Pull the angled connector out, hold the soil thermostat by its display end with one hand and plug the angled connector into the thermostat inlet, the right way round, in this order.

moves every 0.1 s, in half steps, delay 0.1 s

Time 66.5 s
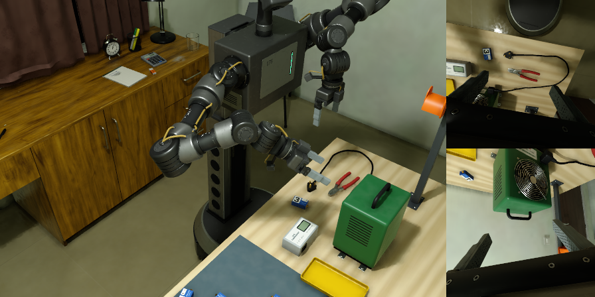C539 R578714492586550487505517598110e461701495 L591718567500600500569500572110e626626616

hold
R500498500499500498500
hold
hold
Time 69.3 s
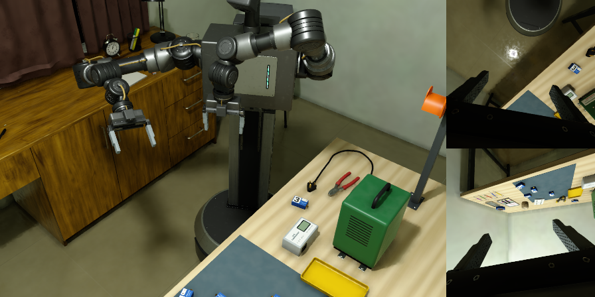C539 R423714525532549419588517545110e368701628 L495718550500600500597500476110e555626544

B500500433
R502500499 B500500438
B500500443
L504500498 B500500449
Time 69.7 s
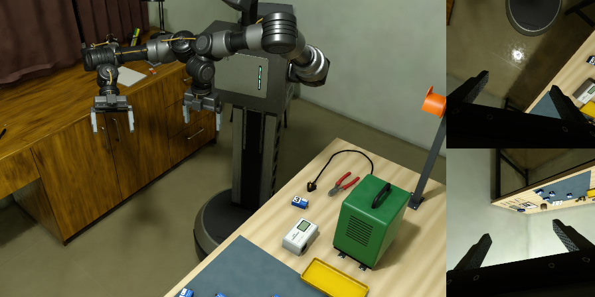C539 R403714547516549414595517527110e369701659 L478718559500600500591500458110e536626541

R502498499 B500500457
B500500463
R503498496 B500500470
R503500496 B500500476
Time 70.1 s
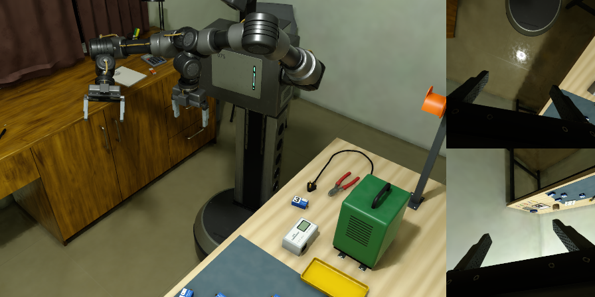C539 R394714561507549413597517517110e371701674 L470718564500600500586500449110e527626541

B500500484
L502500499 B500500492
B504500498
R503500496 B515500501
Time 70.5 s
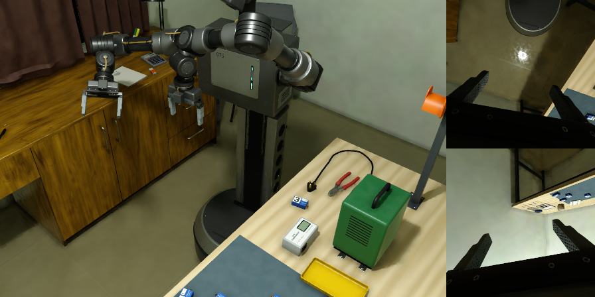C539 R391714566503549413598517513110e373701681 L467718567500600500584500445110e521626541

B530500501
B543500501
B552500500
B558500500
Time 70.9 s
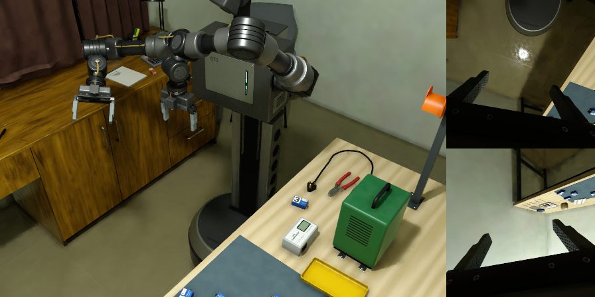C539 R382714551503549413598517513110e363702667 L458718552500600500584500445110e512626526

B559500500
L503498501 B555500501
B547500501
B535500500
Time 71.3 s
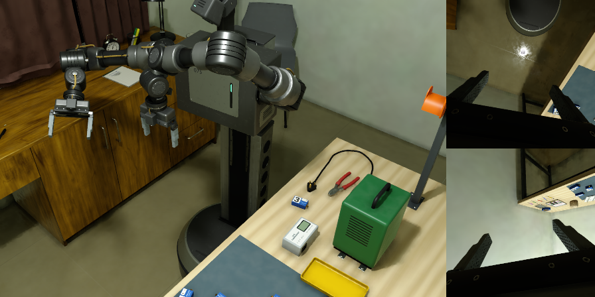C539 R370714533503549413598517513110e353702651 L446718534500600500584500445110e502626511

B522500500
B508500501
B500500506
R506494508 B499500514
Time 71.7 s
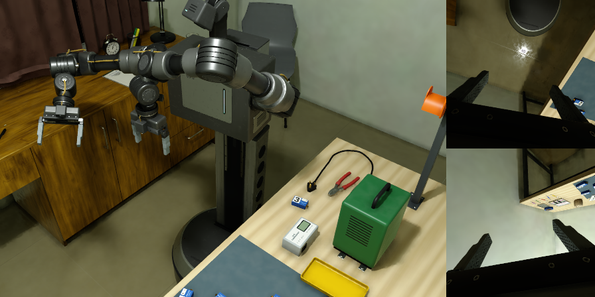C539 R365715526503549413598517514110e347702642 L441718527501600500584500445110e496626502

B499500523
B500500531
R500502491 B500500539
R503500496 L504500498 B500500546
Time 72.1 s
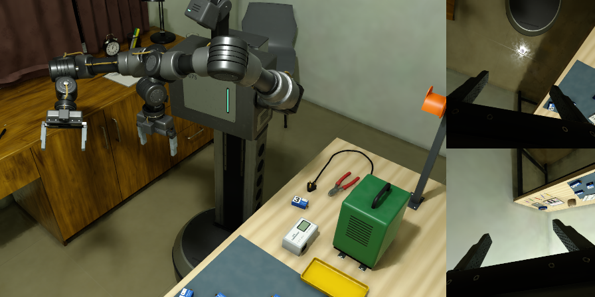C539 R373714514511549414596517522110e344702627 L449718522500600500588500453110e506626502

B500500552
B500500559
B500500565
R501500497 B500500570
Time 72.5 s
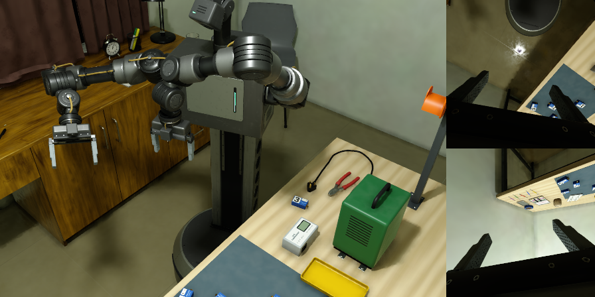C539 R388714496524549416592517536110e342702607 L462718515500600500594500467110e519626503

B500500574
B500500577
R503498501 B500500580
B500500581
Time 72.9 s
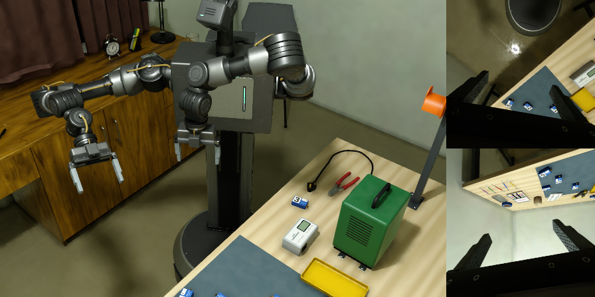C539 R419714470545549425579517559110e348702562 L486718507500600500600500492110e546626511

B500500583
B500500584
R503500501500498500500 B500500583
B500500580
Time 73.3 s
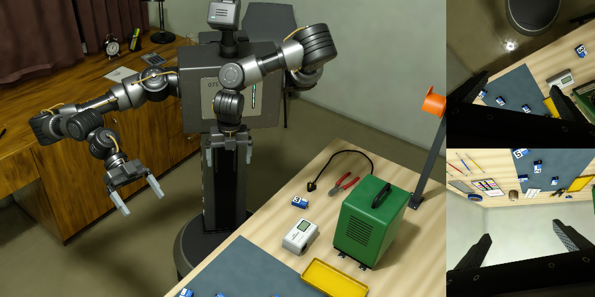C539 R455714453562549439562517577110e362702525 L510718506500600500599500517110e567626524

B500500579
B500500574
R498498501 B500500572
B500500567
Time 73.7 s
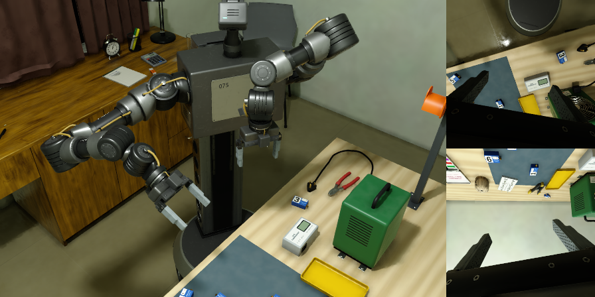C539 R490714446574549455543517589110e384702495 L531718510500600500592500539110e583626541

B500500562
B500500555
R496500502 B500500548
B500500541
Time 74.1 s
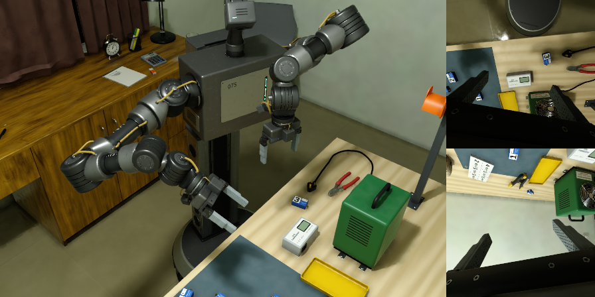C539 R514714446580549467529517594110e399702480 L545718515500600500585500552110e591626552

R496500502500502500500 B500500533
B500500525
B500500517
R497500499 L497500499 B500500509
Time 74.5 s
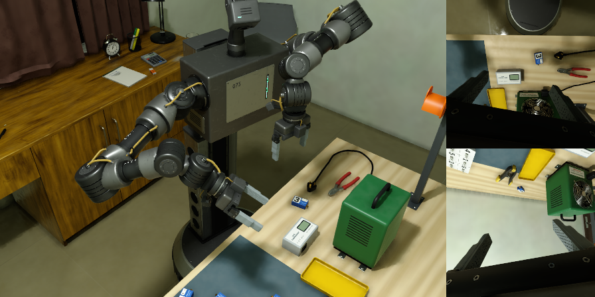C539 R528714448583549474521517596110e412702470 L553718519500600500580500560110e595626561

hold
hold
hold
hold
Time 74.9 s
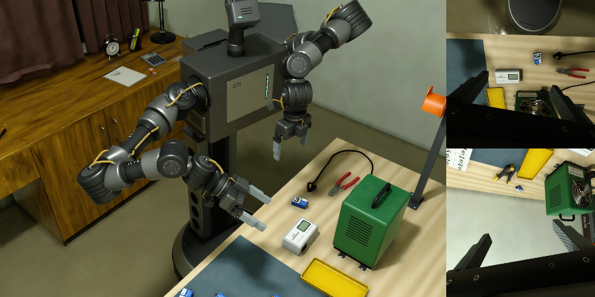C539 R529714448583549474520517597110e414702468 L553718520500600500579500561110e596626563

hold
R506506504500500500460 L506496504498498501482
R515514508500502500460 L515490508495496503500
R530528514500502500460 L530480514492490506500
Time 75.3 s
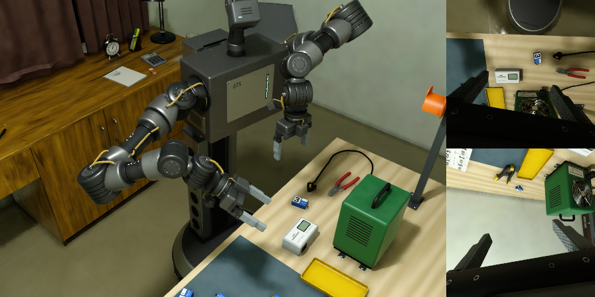C539 R529715448583549474520517597102e414702468 L554717520500600500579500561104e596626563

R545542522500504500460 L545472522489486510500
R562558533501506502468 L562460529484482513500
R574568543503506501500 L575452536480478515500
R583572552502506499500 L581446539477474516500
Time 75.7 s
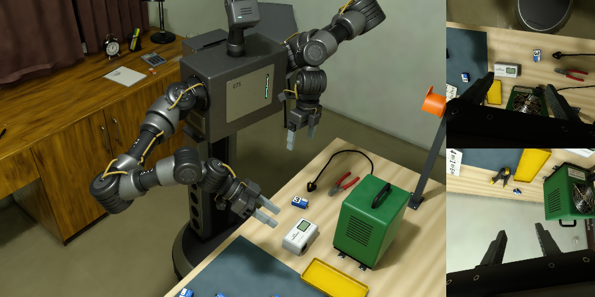C539 R539724453582550472523517596048e422708465 L563711524494599490572511568092e609624572

R587572559503508496500 L585444542478472518500
R586566566503510496500 L586444541477474516500
R584562571504510498500 L586442541477474516500e582516638
R584558576505508497500 L585442539475472517500e570522640
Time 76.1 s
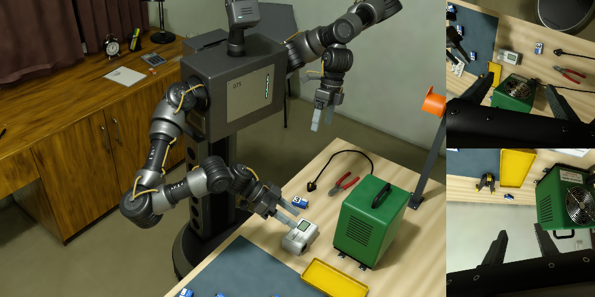C539 R556738464581549469528514595048e441722463 L580700532486595473556531577092e629625596

R585556582506510495500 L586442541476472519500e561532640
R584552585506512495500 L589442542478472518500
R581546587505512497500 L586442541477474516500
R573540580505512497500e596564552 L579448536479476515500
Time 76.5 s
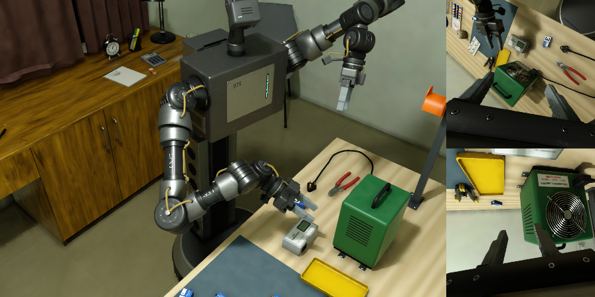C539 R574750482580548464536509593048e468741471 L599687541481586452534551579092e644634629

R563534573505512497500e571540538 L570454531482478514500
R554532566505512497500e560486503 L564456528484480513500
R550528562505514497500e579436475 L558456526485482510500
R549530556504516498500e599418478 L558460526485482510500
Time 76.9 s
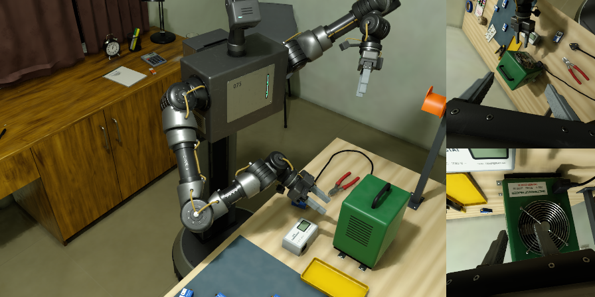C539 R585755495578549460543505590048e479745475 L611679546480578441519562576092e647640643

R554530560504516498500e614438502 L564458528483480511500
R563536566504520498500e625466537 L573454532480478515500
R568540571503524496500e627488563 L576450535480478515500
R561542561503524496500 L568454532481480512500
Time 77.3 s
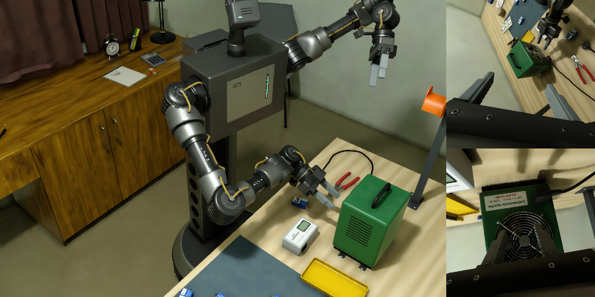C539 R598763508572548450556502583048e507732478 L626670553483568428502573569092e648651659

R549542547503522496500 L556462525485482510500
R534538527501516497500 L535474516490488507500
R523530513501510497500 L520484508496492505500
R510520502
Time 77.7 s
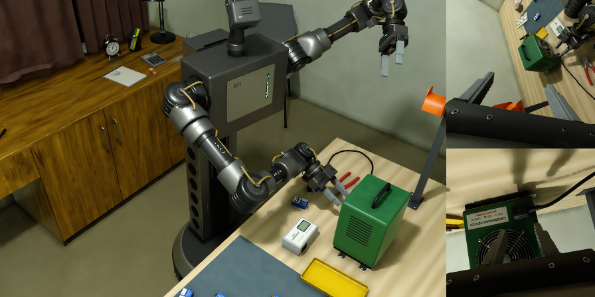C539 R606770515567547442566500575048e520732488 L635664557486561422491578562092e647656664

R503514501 L502498499
hold
R500502500
hold
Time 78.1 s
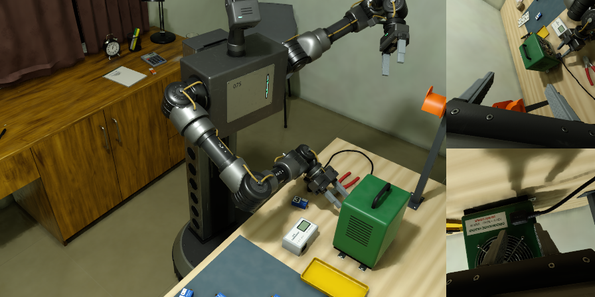C539 R606772515566547442566500575048e521732489 L635664557487561422491578562092e647656664

hold
R503502496
R510504493
R516508487
R520512483
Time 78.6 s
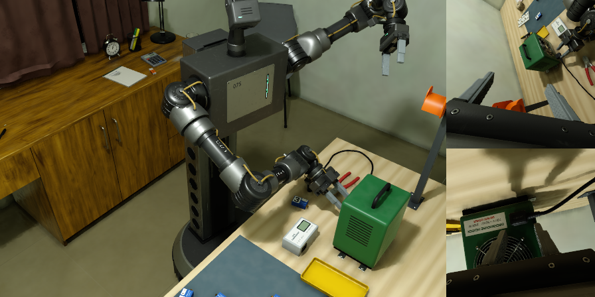C539 R608773514566547442566500575048e521732489 L635664557487561422491578562092e647656664

R522514482
R519512484
R514508488
R510506493
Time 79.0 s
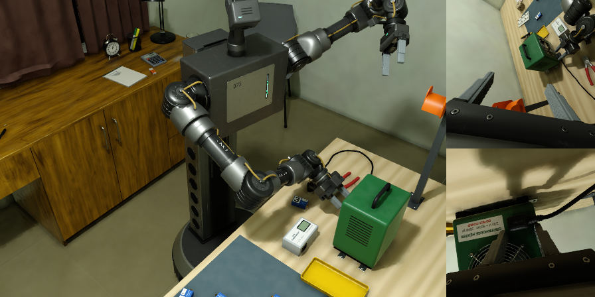C539 R612776511566547442566500575048e522731489 L635664557487561422491578562092e647656664

R504502495
hold
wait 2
R500500500500500500460
R500500500500500500460
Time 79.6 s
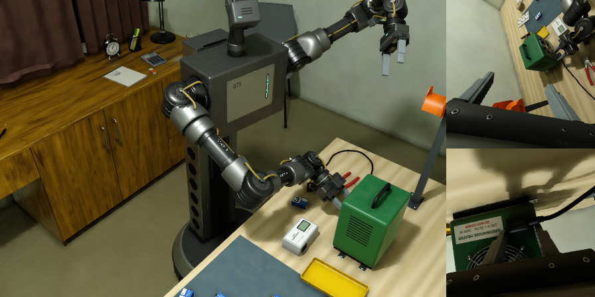C539 R613776510566547442566500575048e523730489 L635664557487561422491578562092e647656664

R500500500500500500460
R500500500500500500460
R501500502500500500467
hold
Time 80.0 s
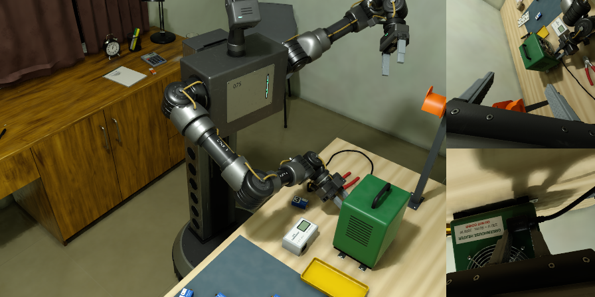C539 R612776510566547442566500575032e523730489 L635664557487561422491578562092e647656664

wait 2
R499500503
R497500504
R496500505
R491500509
R487500514
R481500519
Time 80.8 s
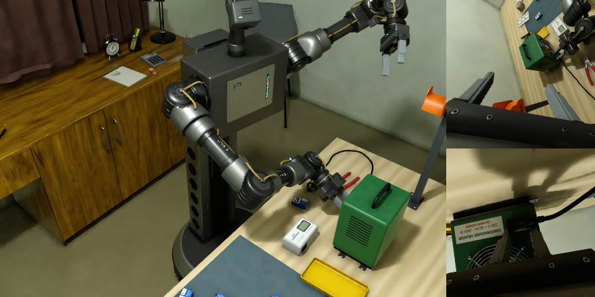C539 R612776510566547442566500575032e523730489 L635664557487561422491578563092e647656664

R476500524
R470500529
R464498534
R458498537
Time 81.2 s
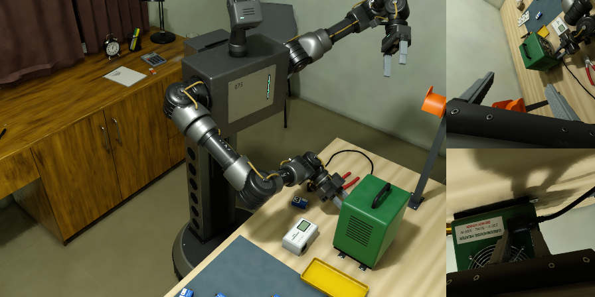C539 R611776510567545441566500575033e523729489 L636664556487561422491577563092e648656664

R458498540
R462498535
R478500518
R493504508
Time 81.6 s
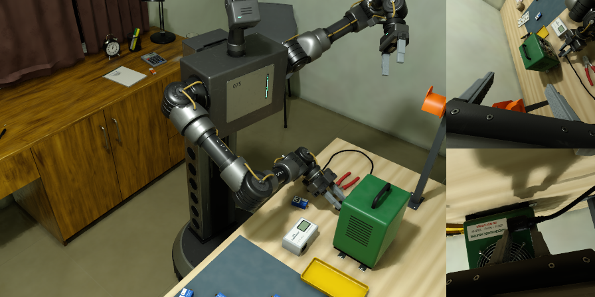C539 R605776516566547442566500575032e522732489 L634663557487561422491578562092e647656664

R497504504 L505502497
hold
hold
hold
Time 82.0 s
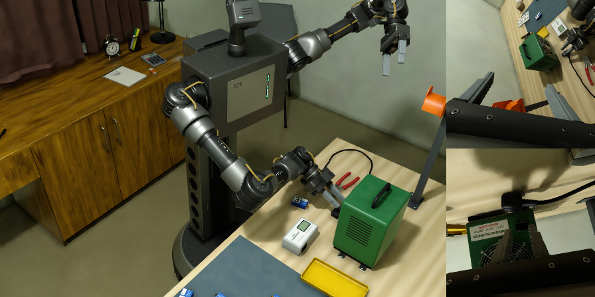C539 R604776518566547442566500575015e522732489 L635664557487561422491578563092e647656664

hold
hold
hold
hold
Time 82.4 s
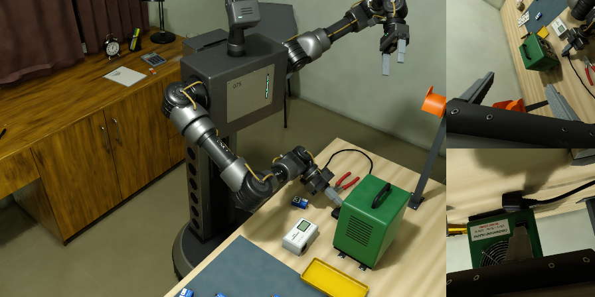C539 R604776517566547442566500575000e522732489 L635664557487561422491578562092e647656664

R498500501500500500540
R500500500500500500540
R500500500500500500540
R500500500500500500538
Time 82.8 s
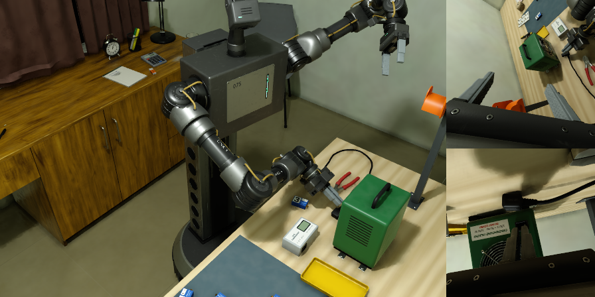C539 R604776518566547442566500575019e522732489 L635664557487561422491578562092e647656664

hold
hold
hold
R496506500506500499500
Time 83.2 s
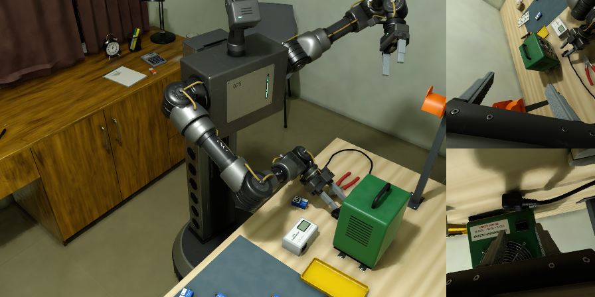C539 R604776518566547442566500575050e522732489 L635664557487561422491578562092e647656664

R492512502514500497500
R485522501524502494500
R480530501530502493500
R486532498527502495500
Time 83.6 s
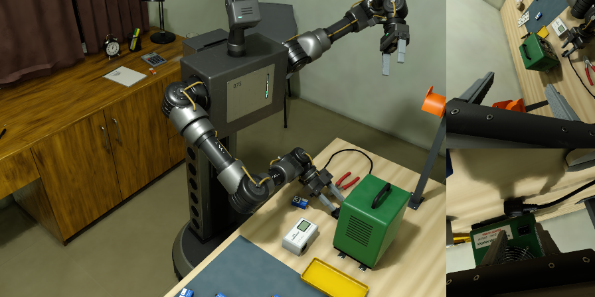C539 R602779518567552447566490574050e519734488 L635664557487561422491578562092e647656664

R497528495521500496500
R511522490510500497500
R516520487
R517514489
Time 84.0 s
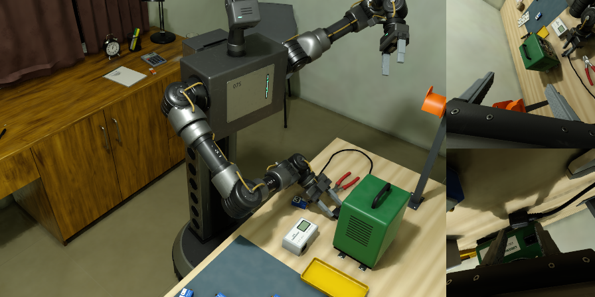C539 R602785516568556453566480572050e514737486 L635664557487561422491578562092e647656664

R512510492
hold
hold
hold
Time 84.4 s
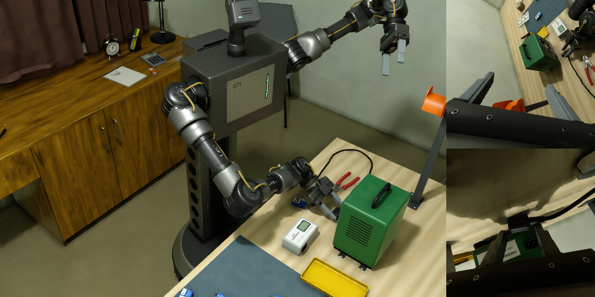C539 R604786515568556453566480572050e515737486 L635664557487561422491578562092e647656664

hold
R500500500500500500460
R500500500500500500460
R500500500500500500460
R500500500500500500467
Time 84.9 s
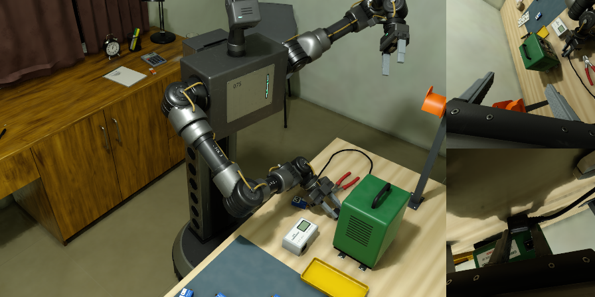C539 R604786515568556453566480572032e515737486 L635664557487561422491578562092e647656664

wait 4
R500496500
R498490501497500504500
R496480505493500508500
R495470507488500511500
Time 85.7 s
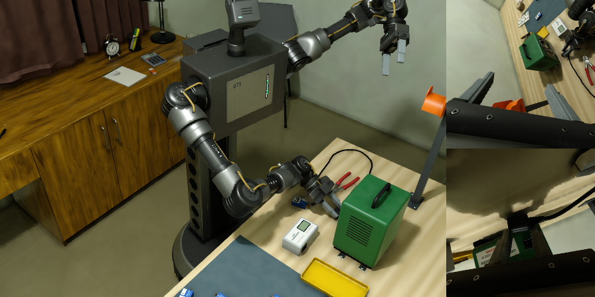C539 R604785516567557452567483572032e514739487 L635664557487561422491578562092e647656664

R494462510484500513500
R493458508484500513500
R493462508486500512500
R496472506489502510500
